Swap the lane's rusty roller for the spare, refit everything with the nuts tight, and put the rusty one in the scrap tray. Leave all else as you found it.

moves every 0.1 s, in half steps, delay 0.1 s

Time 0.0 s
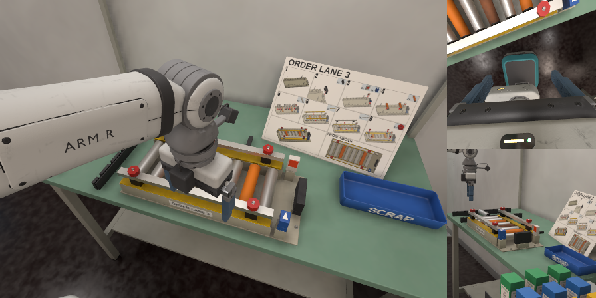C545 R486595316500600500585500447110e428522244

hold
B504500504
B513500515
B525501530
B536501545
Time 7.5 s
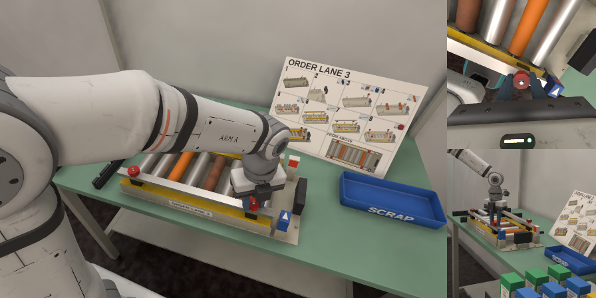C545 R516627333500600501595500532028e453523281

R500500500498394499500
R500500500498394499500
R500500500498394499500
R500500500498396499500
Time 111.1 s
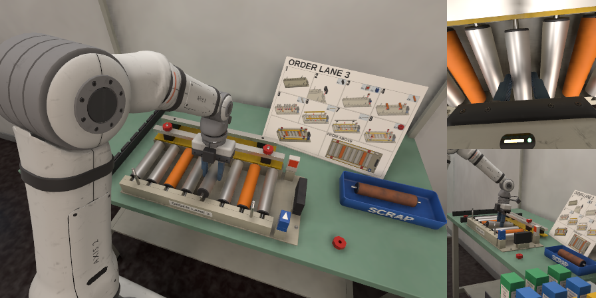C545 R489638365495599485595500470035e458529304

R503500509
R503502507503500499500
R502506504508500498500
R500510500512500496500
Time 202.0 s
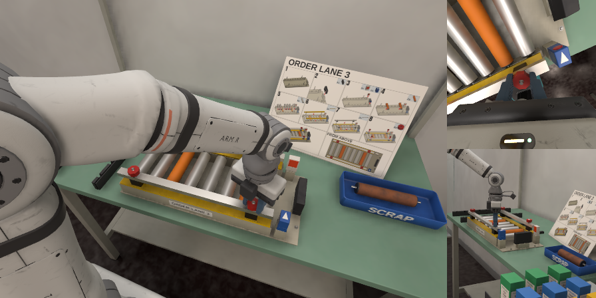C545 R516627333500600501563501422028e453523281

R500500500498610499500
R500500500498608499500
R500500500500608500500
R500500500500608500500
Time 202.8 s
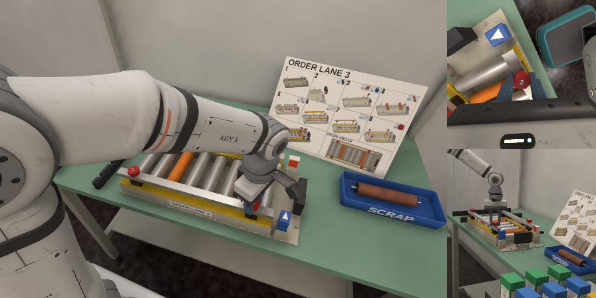C545 R516627333500600500427500431028e453523281

R500500500500608500500
R500500500500608500500
R500500500500604500500
R500500500500574500500
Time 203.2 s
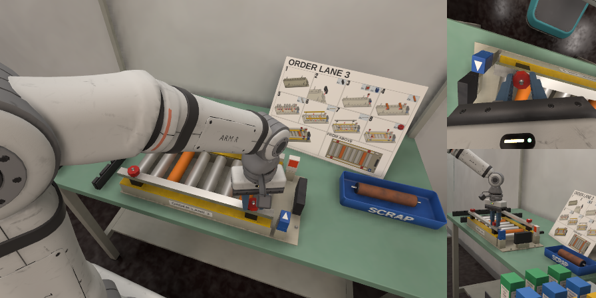C545 R516627333500600500401500513028e453523281

R500500500500540500500
R500500500500518500500
R500500500500510500500
hold
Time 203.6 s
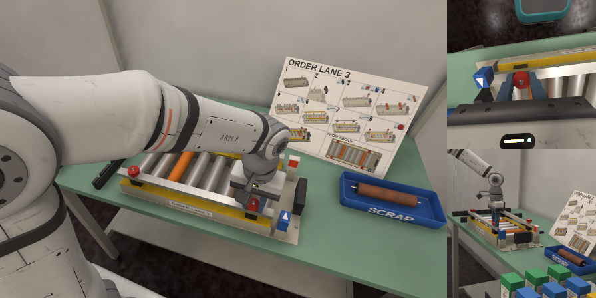C545 R516627333500600500407500537028e453523281

hold
R500500500500504500515
hold
hold
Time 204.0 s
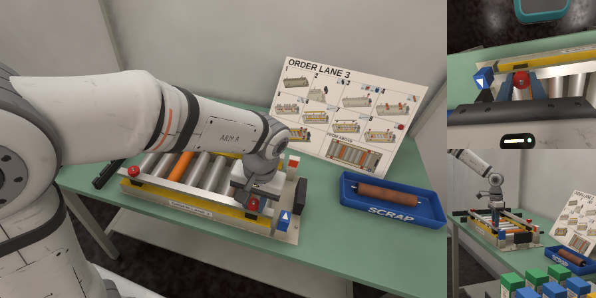C545 R516627333500600500407500537029e453523281

hold
hold
hold
R500492500
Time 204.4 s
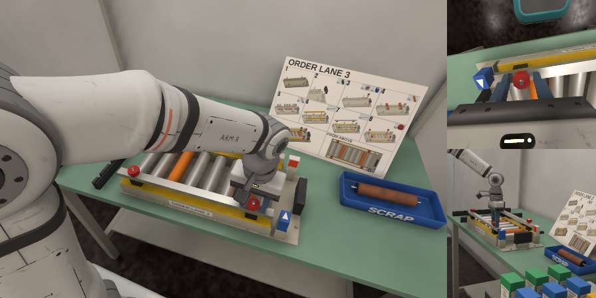C545 R516627333500600500408500539043e453523281

R500476500
R500452500500500500540
R500428500500500500540
R500412500500500500540
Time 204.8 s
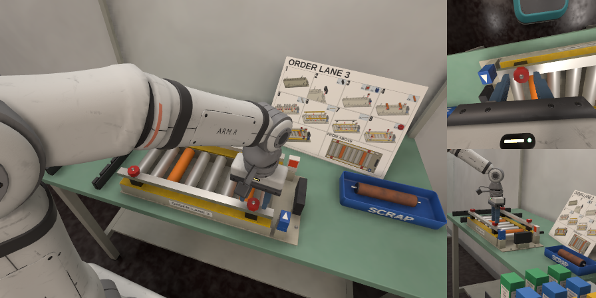C545 R516618333500600500408500539050e450522278

R500402500500500500540
R500402500
R500408500
R500424500
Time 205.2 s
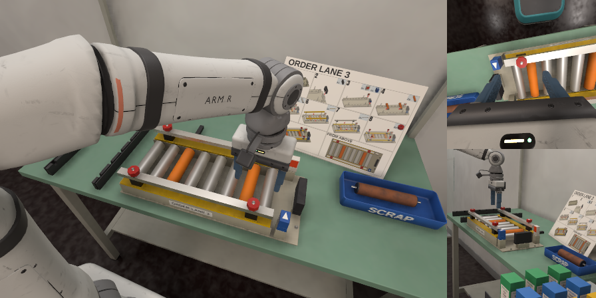C545 R516600333500600500408500539081e446522275

R500446500
R500470500
R500488500
hold
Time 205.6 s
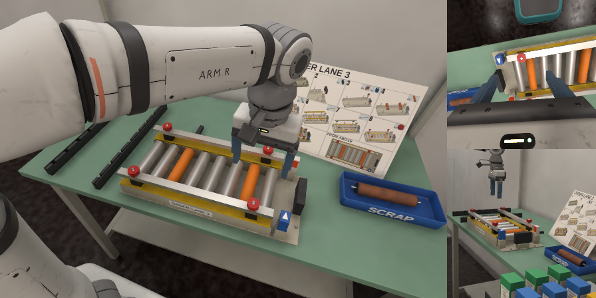C545 R516589333500600500408500539090e444522274

hold
hold
hold
hold
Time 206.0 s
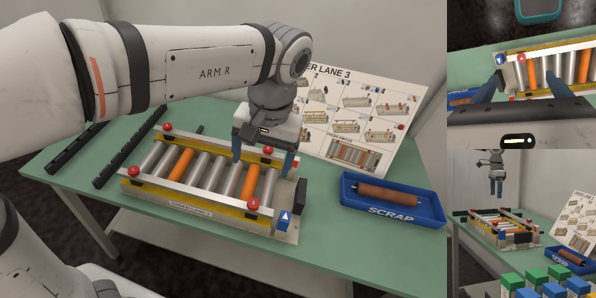C545 R516590333500600500408500539090e444522274

hold
hold
hold
hold
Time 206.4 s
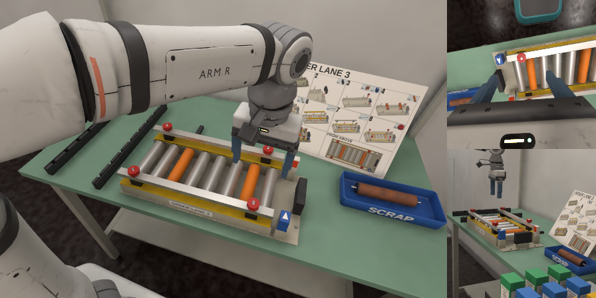C545 R516590333500600500408500539090e444522274

done
